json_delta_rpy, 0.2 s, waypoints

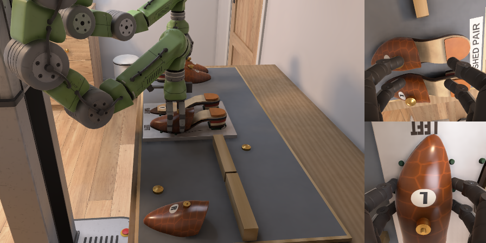R 348 24 43, 0 0 -100, 0 100 0, 70, tips 19 -44 146, 18 42 146, -18 43 146, -18 -47 146. L 391 471 126, 0 0 -100, -97 23 0, 61, tips 19 38 146, 18 -38 146, -18 -39 147, -18 38 147. Base. Camera 285 -927 565, 8 87 -48, 100 -9 1

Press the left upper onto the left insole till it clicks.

{"right": {"position": {"x": -1.1, "y": -0.5, "z": -14.1}, "rotation": {"roll": -0.2, "pitch": 0.1, "yaw": 0.1}, "grip": 0.43, "thumb": {"thumb_x": -0.6, "thumb_y": 43.1, "thumb_z": -13.6}, "index": {"index_x": 0.0, "index_y": -59.3, "index_z": -27.6}, "middle": {"middle_x": 0.0, "middle_y": -60.3, "middle_z": -27.6}, "ring": {"ring_x": 0.0, "ring_y": 65.6, "ring_z": -28.7}}, "left": {"position": {"x": 0.0, "y": -0.1, "z": 0.2}, "rotation": {"roll": 0.0, "pitch": 0.1, "yaw": 0.0}, "thumb": {"thumb_x": 0.0, "thumb_y": -0.2, "thumb_z": 0.0}, "index": {"index_x": 0.0, "index_y": -0.4, "index_z": 0.0}, "middle": {"middle_x": 0.0, "middle_y": 0.3, "middle_z": 0.0}, "ring": {"ring_x": 0.0, "ring_y": -0.3, "ring_z": 0.0}}, "base": {"forward": 0.0, "left": -0.1, "turn_left": 0.0}}
